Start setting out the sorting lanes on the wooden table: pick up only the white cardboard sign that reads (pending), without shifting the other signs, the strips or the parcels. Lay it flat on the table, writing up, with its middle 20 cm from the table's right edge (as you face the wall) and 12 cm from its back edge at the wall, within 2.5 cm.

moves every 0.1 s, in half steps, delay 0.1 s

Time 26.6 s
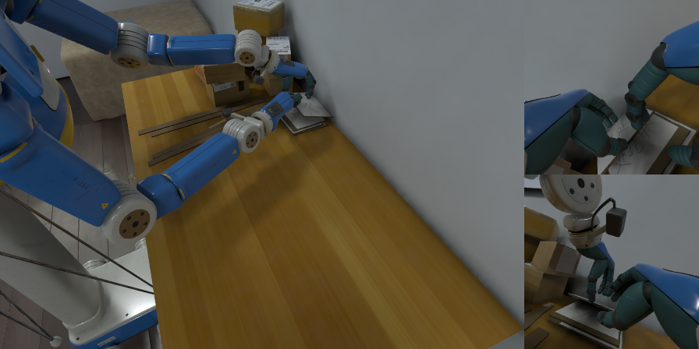C547 R516630440528563573571436528030t515524624i521569625m504569625e434611333 L528632457525597504405525483034t515479625i521431625m504431625e410589457

Lt499485497
Lt499484497
R503500499
R504502501 Lt499483497
Lt499483496
R502500501 Lt499483496
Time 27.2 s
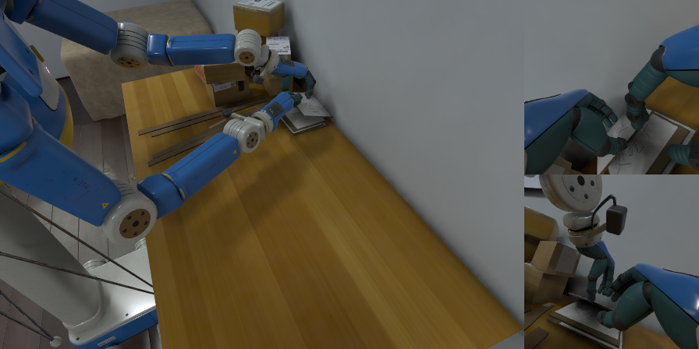C547 R516631440528563573571436528030t515524624i521569625m504569625e435611334 L528631456525597504405525483032t515478625i521431625m504431625e410589457

hold
Lt499482496
R511504502t500505500i500496500m500495500
R529512508 Lt499482496
R547520513i500496500m500495500
R557524515t500504500i500496500m500495500 Lt500482495
R557524515t500504500i500496500m500496500
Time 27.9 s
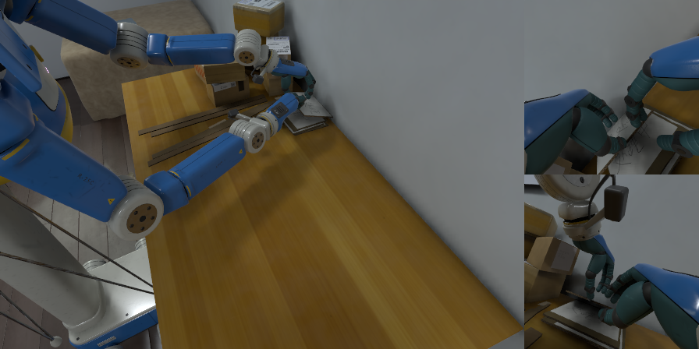C547 R520633442528563573571436528022t515529624i521565625m504565625e439609336 L527631456525597504405525483031t515477625i521431625m504431625e410589457

R549520514i500496500 Lt500481495
R535514509i500498500
R523510506t501509498i500494499m500496499
R512506504t500503499i500498499m500499499
Rt500508498i500495499m500497499 Lt500480495
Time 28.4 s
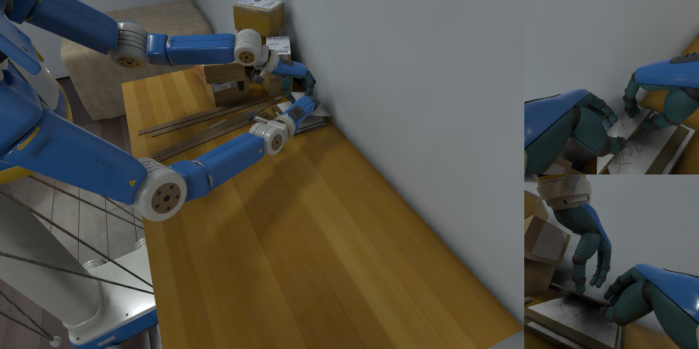C547 R531637445528563573571436528012t515534624i521560625m504560625e449604342 L527631456524597504405525483031t515477624i521431625m504431625e410589457

Rt499496501i500502501m500502501 Lt500505501
Ri500503501 Lt500514504
Rt500499500i500501500m500501500 Lt500516504
Rt500498500i500501500m500501500
Rt500499500
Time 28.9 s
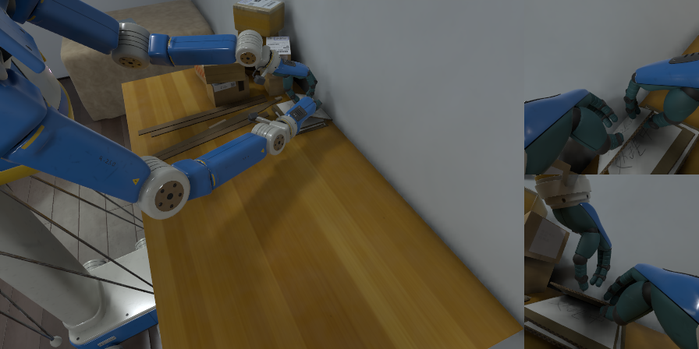C547 R532638445528563573571436528011t515534624i521560625m504560625e450604342 L529632457525597505405526484025t515471624i521431625m504431625e410589457

hold
R497496498
hold
Rm500499500
hold
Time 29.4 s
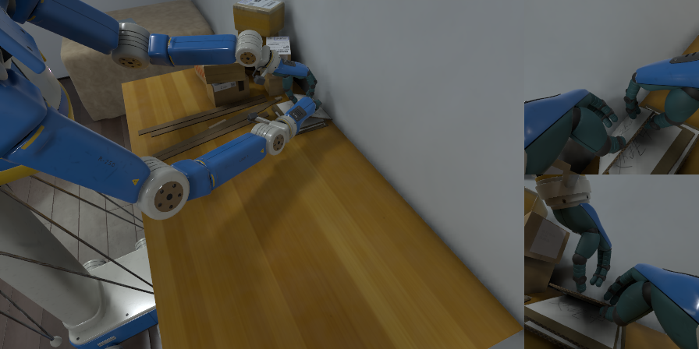C547 R531638445528563573571436528012t515533624i521560625m504561625e449604342 L529632457525597505405526484029t515475624i521431625m504431625e410589457

hold
R500494500t500504500i500496500m500495500 L498496499
R500492500 L498494499
Ri500496500m500495500
R498492499t500499500i500496500 L500494500
